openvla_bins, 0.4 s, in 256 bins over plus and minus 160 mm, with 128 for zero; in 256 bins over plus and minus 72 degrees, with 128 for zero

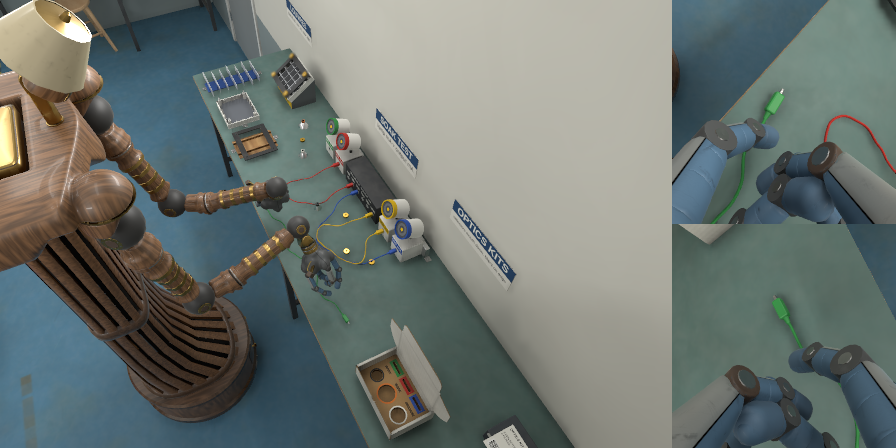R -14 242 1810, 42 82 38, -54 -11 83, 0, tips 0 19 149, 20 0 179, 0 -24 109, -20 0 179. L -280 -99 2067, -21 13 97, -37 -93 4, 0, tips 0 -19 150, 20 0 179, 0 24 109, -20 0 178. Base. Camera 1688, -2 -59 -80

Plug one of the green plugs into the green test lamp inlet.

132 159 118 128 135 137 0 128 127 130 128 128 128 128 128 128 128 128 128 117 145 129 128 121 118 0 128 128 128 128 128 128 128 128 128 128 128 128 128 128 128
